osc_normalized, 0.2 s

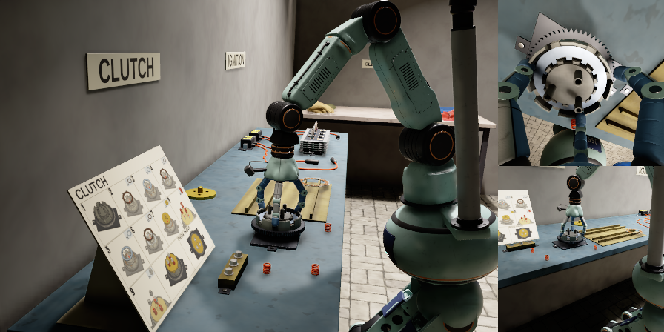R 367 198 59, 0 -1 -100, -6 -100 1, 107, tips 0 -76 148, 51 28 147, -43 25 146. Base. Camera 290 1419 476, 13 -96 -24, -99 -14 3

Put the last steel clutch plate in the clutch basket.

[-0.002, 0.000, 0.051, 0.000, 0.000, 0.000, -0.77, 0.000, -0.022, -0.003, 0.000, 0.000, 0.000, -0.079, 0.043, -0.015, 0.000, 0.000, 0.000]
